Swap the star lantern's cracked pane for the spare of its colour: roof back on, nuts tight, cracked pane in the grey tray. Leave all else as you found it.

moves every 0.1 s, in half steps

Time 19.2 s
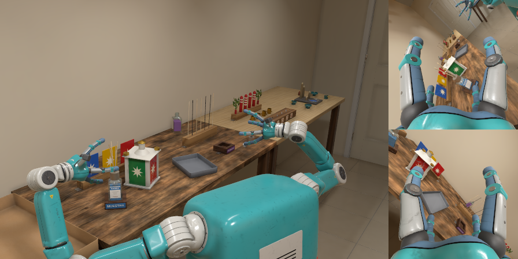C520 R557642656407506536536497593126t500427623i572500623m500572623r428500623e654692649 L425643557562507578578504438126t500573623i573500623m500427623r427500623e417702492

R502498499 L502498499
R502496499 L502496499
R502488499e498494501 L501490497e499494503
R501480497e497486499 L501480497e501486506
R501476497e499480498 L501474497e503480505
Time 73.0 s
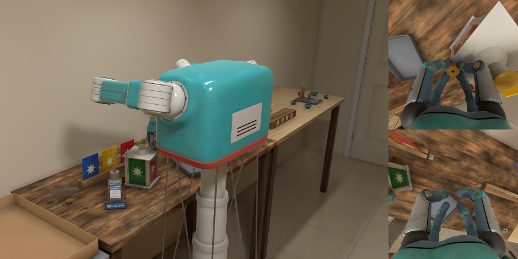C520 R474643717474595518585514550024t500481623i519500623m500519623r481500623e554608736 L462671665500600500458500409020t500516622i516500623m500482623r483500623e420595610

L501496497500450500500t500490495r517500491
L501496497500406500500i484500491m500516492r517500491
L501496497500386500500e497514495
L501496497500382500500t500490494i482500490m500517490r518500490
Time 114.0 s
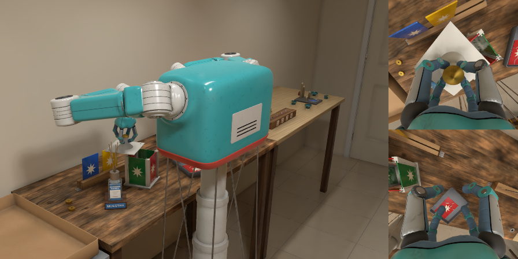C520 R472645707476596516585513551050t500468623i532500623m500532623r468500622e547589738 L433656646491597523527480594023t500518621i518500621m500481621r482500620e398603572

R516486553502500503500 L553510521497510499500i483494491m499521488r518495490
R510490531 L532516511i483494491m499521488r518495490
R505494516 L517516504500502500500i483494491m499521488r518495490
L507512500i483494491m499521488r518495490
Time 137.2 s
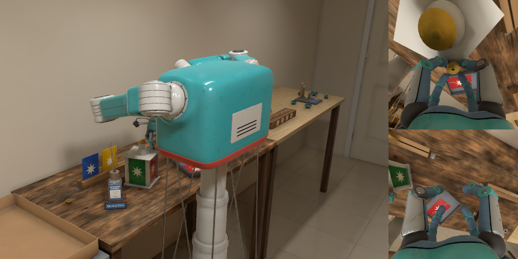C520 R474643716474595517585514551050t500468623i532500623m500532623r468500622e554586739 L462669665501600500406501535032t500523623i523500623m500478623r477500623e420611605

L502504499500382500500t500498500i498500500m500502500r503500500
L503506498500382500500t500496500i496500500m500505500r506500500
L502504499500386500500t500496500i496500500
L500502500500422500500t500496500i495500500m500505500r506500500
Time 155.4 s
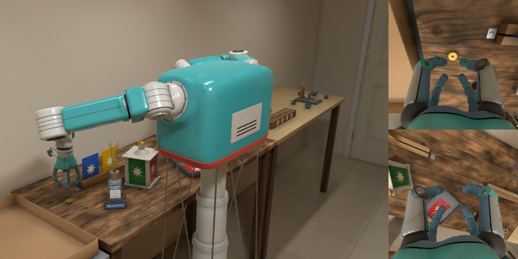C520 R474643716474595517585514551050t500468623i532500623m500532623r468500622e554586739 L380690605499600501476499597035t500524624i524500623m500476623r476500623e396605540

L502534499499486498500
L502518499
hold
L502500499
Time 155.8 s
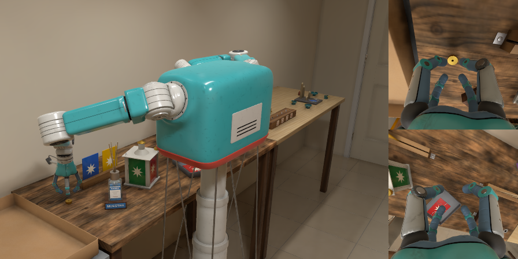C520 R474643716474595517585514551050t500468623i532500623m500532623r468500622e554586739 L381696605500600500470500595035t500524624i524500623m500476623r476500623e397608542

hold
hold
L501504497t500499500
L501514497
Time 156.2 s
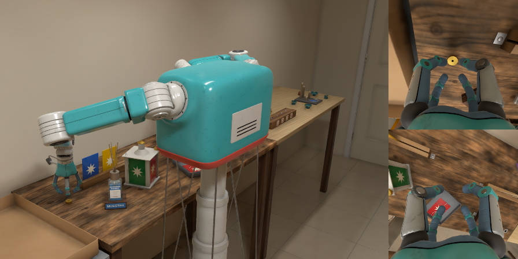C520 R474643716474595517585514551050t500468623i532500623m500532623r468500622e554586739 L381696605500600500470500595035t500524624i524500623m500476623r476500623e397609542

L502526496
L502534496
L502534499
L502526499t500495500i496500500m500504500r504500500
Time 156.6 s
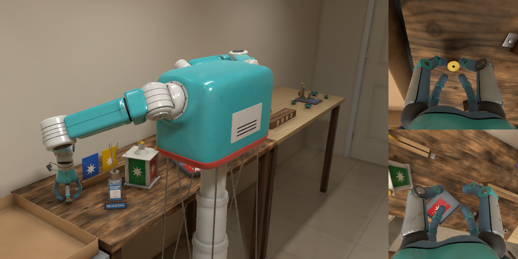C520 R474643716474595517585514551050t500468623i532500623m500532623r468500622e554586739 L381704604500600500470500595034t500523623i524500623m500476623r476500623e398613544

L502514499t500494500i495500500r505500500
L500506500t500494500i495500500m500505500
Lt500495500i495500500m500505500r505500500
Li495500500m500505500r505500500
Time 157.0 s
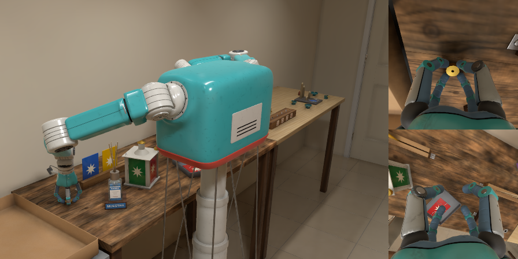C520 R474643716474595517585514551050t500468623i532500623m500532623r468500622e554586739 L381706604500600500470500596024t500517624i519500623m500480623r480500623e398615544

Lt500498499i499500499m500501499r501500499
Lt500494497i493500497m500507497r506500497
L501496497t500490495i488500494m500513494r511500494
L502490499t500489494i485500492m500516492r515500493
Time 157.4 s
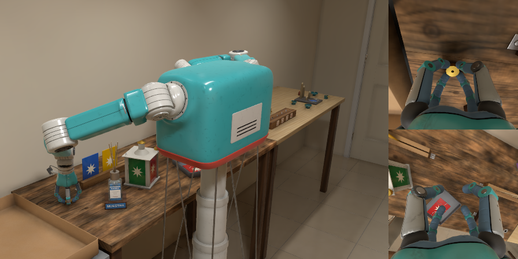C520 R474643716474595517585514551050t500468623i532500623m500532623r468500622e554586739 L381706604500600500470500596021t500516623i517500623m500481623r483500622e398615544

L502480499t500489494i485500492m500516492
L502462499501496502500
L502442499502490503500i486500493
L504422500508476509500e490452469
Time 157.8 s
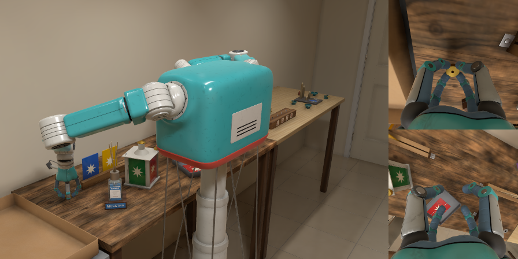C520 R474643716474595517585514551050t500468623i532500623m500532623r468500622e554586739 L381699604499600501467499594020t500515623i517500622m500482622r483500622e397610541

L504406500515462517500
L505392497521452522500
L508386498526446524500
L509384504527442517500
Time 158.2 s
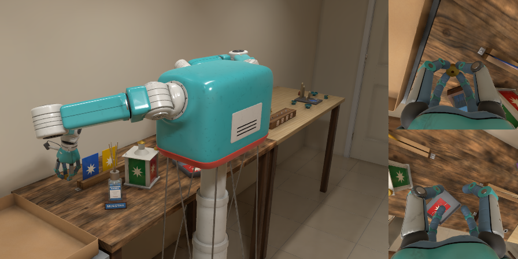C520 R474643716474595517585514551050t500468623i532500623m500532623r468500622e554586739 L381676604480597513439477576020t500515623i517500622m500482622r483500622e397598530

L515390509524442504500
L532408525520444495500
L552430543519444486500
L572458559519444481500e486506546
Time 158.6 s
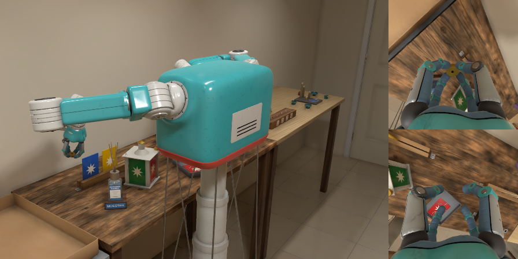C520 R474643716474595517585514551050t500468623i532500623m500532623r468500622e554586739 L387656610474595518413469539020t500515623i517500622m500482622r483500622e396593529

L584482568519444481500
L589492572518444480500
L590496574516444476500
L589498576508444474500
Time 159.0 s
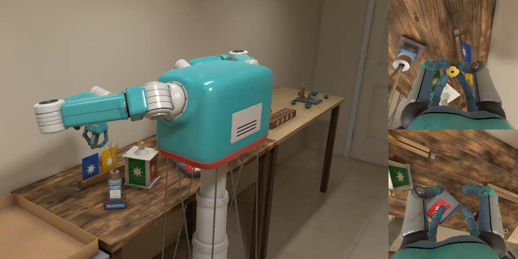C520 R474643716474595517585514551050t500468623i532500623m500532623r468500622e554586739 L406654626481596522402481495020t500515623i517500622m500482622r483500622e394600545

L588498578497444472500
L582500572487446471500
L575506564479450473500e528520614
L559514550480458479500e529512593
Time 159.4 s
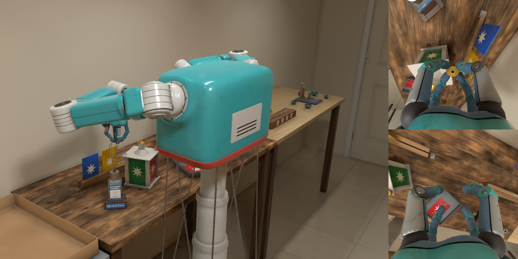C520 R474643716474595517585514551050t500468623i532500623m500532623r468500622e554586739 L425655642495600508410499457020t500515623i517500622m500482622r483500622e399607571

L543520535485468488500e527516563
L524526520491478494500
L512526509496488498500
L506518501500496500500
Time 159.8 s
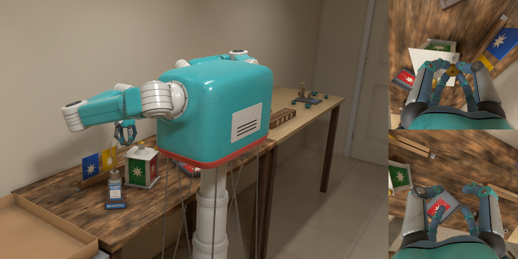C520 R474643716474595517585514551050t500468623i532500623m500532623r468500622e554586739 L431660647500600499419500441020t500515623i517500622m500482622r483500622e403611581

L502510499
L501504497
hold
hold
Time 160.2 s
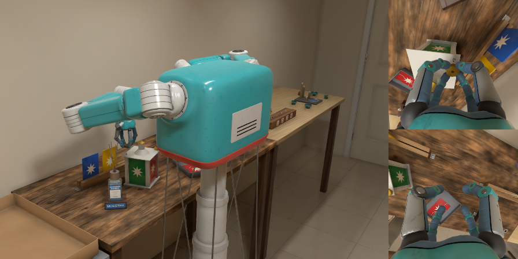C520 R474643716474595517585514551050t500468623i532500623m500532623r468500622e554586739 L431662647500600500419500441020t500515623i517500622m500482622r483500622e403612580

hold
L500498500500498500500
L500502500500496500500i487499494m500516492r513499494
L500506500500494500500
L500508500500492500500
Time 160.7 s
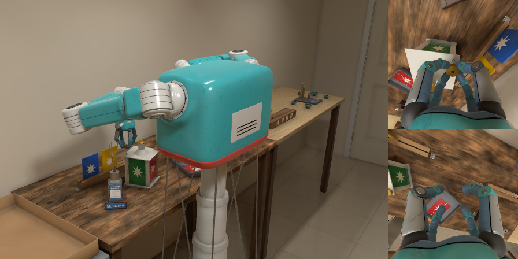C520 R474643716474595517585514551050t500468623i532500623m500532623r468500622e554586739 L431663647500600499421500439020t500515623i517500622m500482622r483500622e404613580

L500508500502492499500
L500508500502494499500
L500508500501494502500
L500508500501494502500
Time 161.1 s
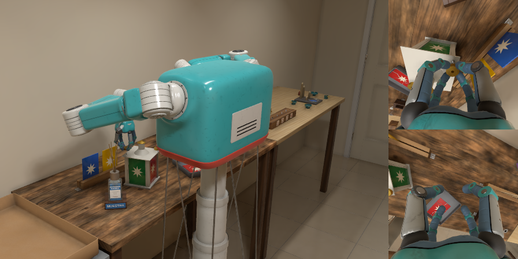C520 R474643716474595517585514551050t500468623i532500623m500532623r468500622e554586739 L431666648500600500424500435020t500515623i517500622m500482622r483500622e404614580

L500508500500496500500
L502508499
L502508499
L502508499
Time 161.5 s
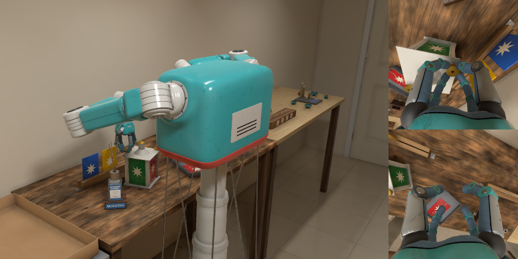C520 R474643716474595517585514551050t500468623i532500623m500532623r468500622e554586739 L431668648500600500425500433020t500515623i517500622m500482622r483500622e405615580

L502508499
L502508499
L502508499
L502496499
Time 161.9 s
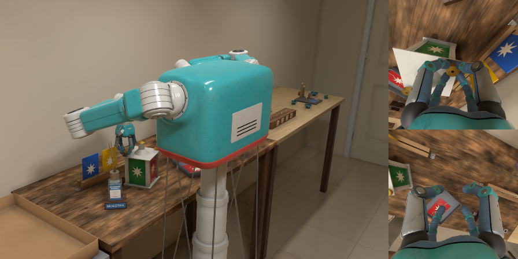C520 R474643716474595517585514551050t500468623i532500623m500532623r468500622e554586739 L431671648500600500425500433020t500515623i517500622m500482622r483500622e405617579

hold
hold
hold
hold
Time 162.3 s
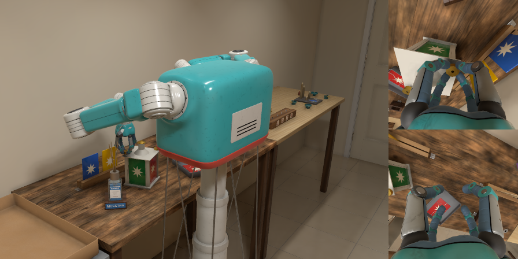C520 R474643716474595517585514551050t500468623i532500623m500532623r468500622e554586739 L431670648500600500425500433020t500515623i517500622m500482622r483500622e405616579

hold
L501496497
hold
L501498497
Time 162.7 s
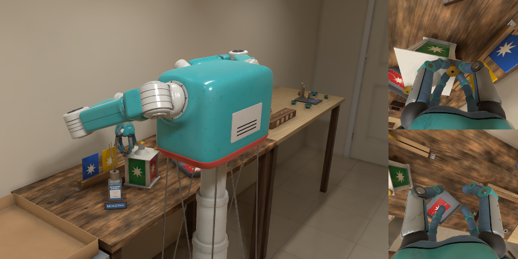C520 R474643716474595517585514551050t500468623i532500623m500532623r468500622e554586739 L431669648500600500425500433020t500515623i517500622m500482622r483500622e405616579

L503500498
Li486499493m500517491r513499494
L503500501i486499493r513499494
Li486499493r513499494
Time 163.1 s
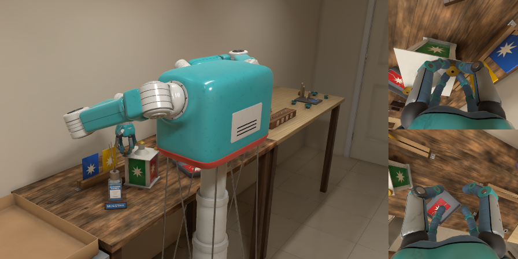C520 R474643716474595517585514551050t500468623i532500623m500532623r468500622e554586739 L431670648500600500425500433020t500515623i517500622m500482622r483500622e405616579

L501500502i487499494r513499494
Li487499494r513499494
L498498501i486499494r513499494
L497498499i486499494r513499494
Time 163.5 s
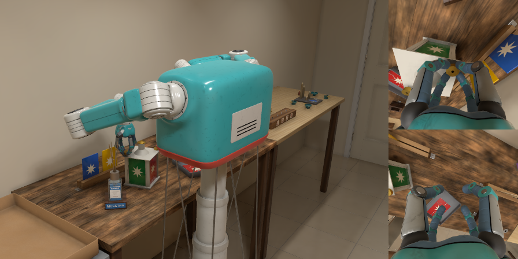C520 R474643716474595517585514551050t500468623i532500623m500532623r468500622e554586739 L431670648500600500425500433020t500515623i517500623m500482622r483500622e405616580

Li486499493r513499494
L499498498i486499493r512499494
L501498497
L502498499
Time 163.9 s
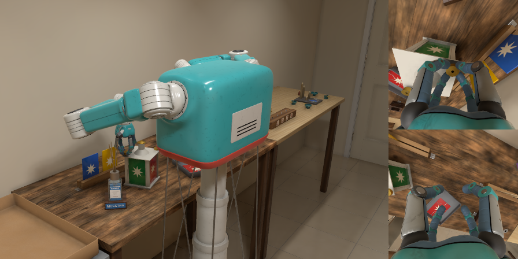C520 R474643716474595517585514551050t500468623i532500623m500532623r468500622e554586739 L431670648500600500425500433020t500515623i517500623m500482622r483500622e405616579

hold
hold
L502498499
L502500499
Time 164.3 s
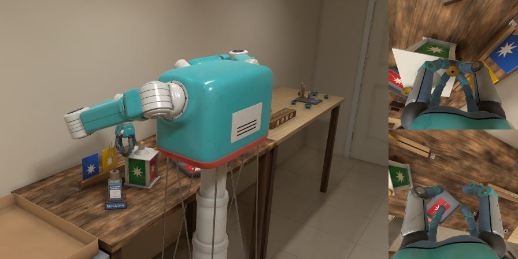C520 R474643716474595517585514551050t500468623i532500623m500532623r468500622e554586739 L431670648500600500425500433020t500515623i517500623m500482622r483500622e405617579

L502502499500498500500
L502504499
hold
L502498499
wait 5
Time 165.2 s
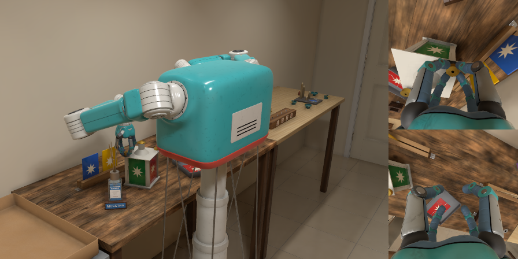C520 R474643716474595517585514551050t500468623i532500623m500532623r468500622e554586739 L431671648500600500426500433020t500515623i517500622m500482622r483500622e405617579

L500498500500550500500
L500498500501600502500t500488494i484499492m500519490r515499493
L502498499501616502500i484499491m500519489r516499492
L501498497501618502500i483499491r516499492
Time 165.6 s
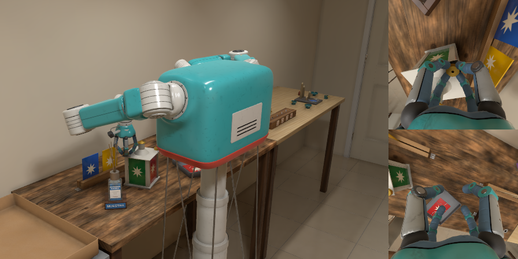C520 R474643716474595517585514551050t500468623i532500623m500532623r468500622e554586739 L431671648500600500401500485020t500515623i516500622m500482622r483500622e404613580

L501498497498618501500i484499492r516499492
L501498497498618501500
L501498497501618502500
L500498496501618502500
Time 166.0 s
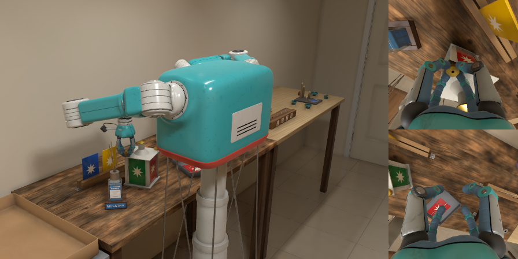C520 R474643716474595517585514551050t500468623i532500623m500532623r468500622e554586739 L431671648500600500427500568019t500515623i516500622m500483622r483500622e402608581

L500498496500618500500
L500498496498616501500
L500498496499616503500
L499498494501618502500
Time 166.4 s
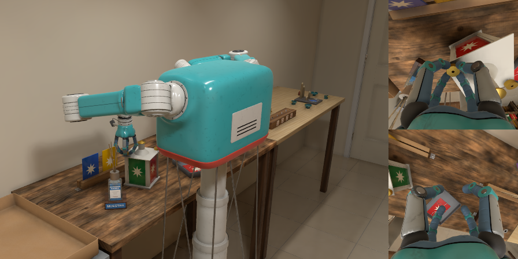C520 R474643716474595517585514551050t500468623i532500623m500532623r468500622e554586739 L431671648500600500507500600019t500516623i516500622m500483622r483500622e402603583

L499498494500618500500
L499498494498618501500
L498498497499618503500
L497498495501618502500
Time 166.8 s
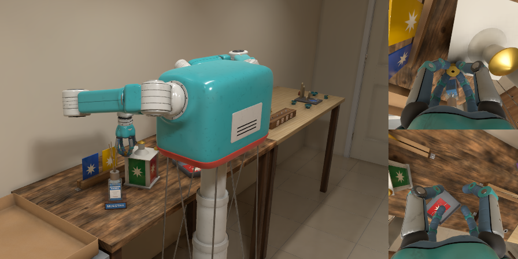C520 R474643716474595517585514551050t500468623i532500623m500532623r468500622e554586739 L431671648500600500583500556019t500516623i516500622m500483622r483500622e401600584

L497498495501618502500t500486493m500518491
L497498495499618503500
L498498497499618503500
L496500498499618503500
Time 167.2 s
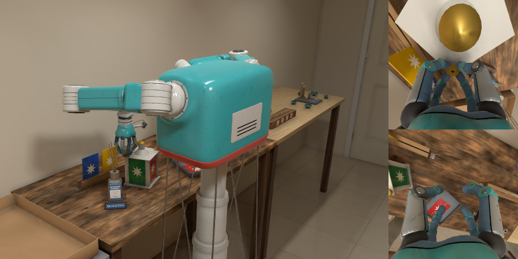C520 R475643716474595517585514551050t500468623i532500623m500532623r468500622e554586739 L431671648500600500596500471020t500515623i517500623m500483622r484500622e401597584

L496498498501618502500
L496498498500618500500t500490495i487500494m500514493r512500495
L496500498499618503500t500497498i495500498m500505498r504500498
L497498499499602503500t500501500i501500500m500499500r499500500
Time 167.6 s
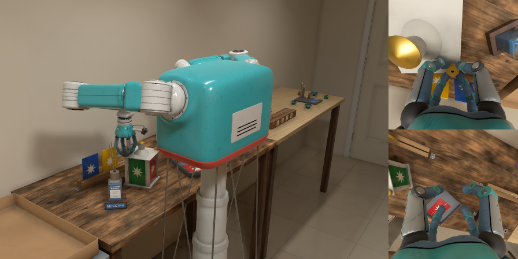C520 R475643716474595517585514551050t500468623i532500623m500532623r468500622e554586739 L431671648500600500537500407020t500516623i517500623m500482622r484500622e401594585

L499496498500518500500t500502500i502500500m500498500r498500500
L499492498500430500500t500503500i503500500m500497500r497500500
L499490498500390500500t500504500i503500500m500497500r496500500
L502490499500384500500i502500499r497500500
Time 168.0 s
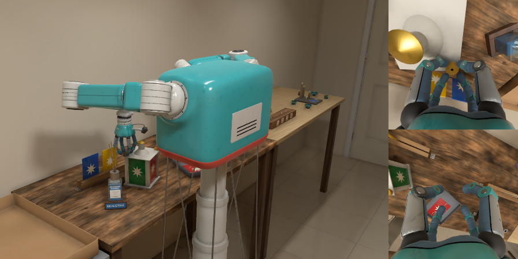C520 R474643716474595517585514551050t500468623i532500623m500532623r468500622e554586739 L431670648500600500561500421027t500519623i521500623m500479623r481500622e401594585

L502492499500382500500m500500499
L502496499500382500500t500502500m500501500
L502496499499382498500t500502500m500500501r499500500
L503498501501382497500m500499501r498500501
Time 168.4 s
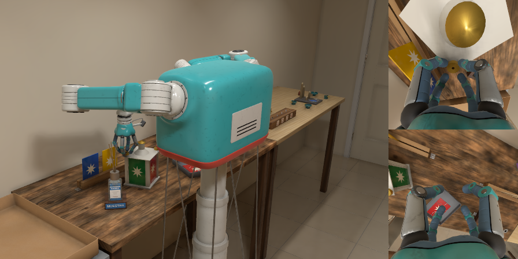C520 R474643716474595517585514551050t500468623i532500623m500532623r468500622e554586739 L431670648500600500600500498030t500522623i522500622m500478623r479500622e401597584

L502498499500382500500i500500501
L502496499500382500500
L503496498500382500500
L502498499500384500500e502510499
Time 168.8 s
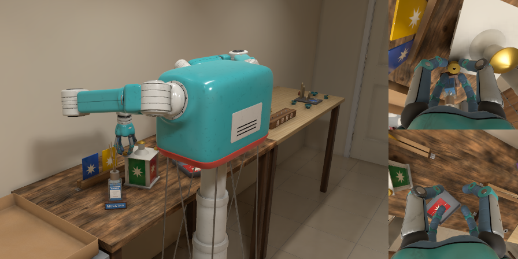C520 R474643716474595517585514551050t500468623i532500623m500532623r468500622e554586739 L431669648500600500564500577032t500523623i523500623m500478623r478500623e401600583

L502498499500382500500
L502496499499382498500
L502498499499382498500
L502498499500382500500
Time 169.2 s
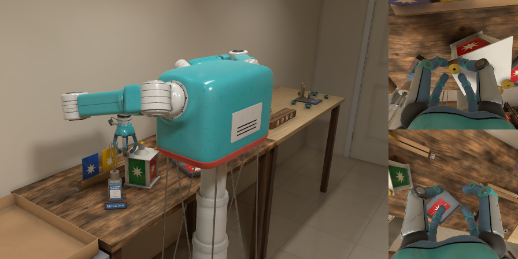C520 R474643716474595517585514551050t500468623i532500623m500532623r468500622e554586739 L431670648500600500479500598032t500523623i523500623m500478623r477500623e401603582

L502496499500382500500
L502496499500382500500
L502498499500382500500
L502498499500382500500
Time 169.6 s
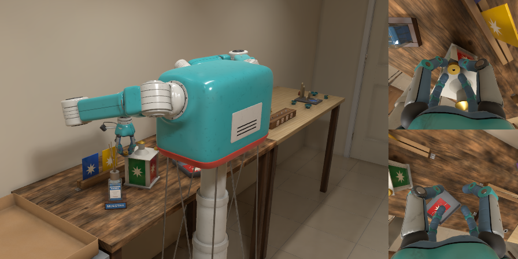C520 R474643716474595517585514551050t500468623i532500623m500532623r468500622e554586739 L431669648500600500411500545032t500523623i523500623m500478623r477500623e402607581

L502500499500382500500
L502504499500382500500t500496500i495500500m500504500r504500500
L502506499499382498500t500495500i494500500m500505500r505500500
L500504500501390497500t500495500m500505500r505500500
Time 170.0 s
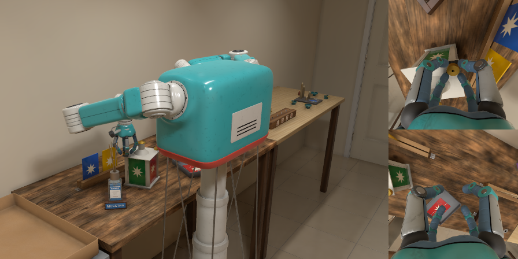C520 R474643716474595517585514551050t500468623i532500623m500532623r468500622e554586739 L431671647500600500409500458027t500520623i520500624m500480623r480500623e404613580

L500502500500432500500
L502500499500476500500t500497498i494500497m500506497r505500497
Lt500494496i488500494m500512494r511500494
Lt500490494i483500490m500517491r516500491
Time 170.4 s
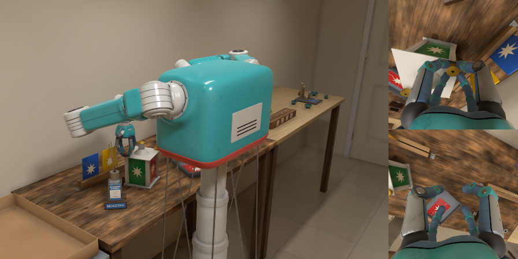C520 R474643716474595517585514551050t500468623i532500623m500532623r468500622e554586739 L431671648500600500426500433021t500517622i517500623m500482623r483500622e405616580

L499496498501508502500i484500491
L499496498501550502500t500492496
L500496500501594502500t500492496r515500492
L499496498498614501500t500491496i483500491m500518491r517500492
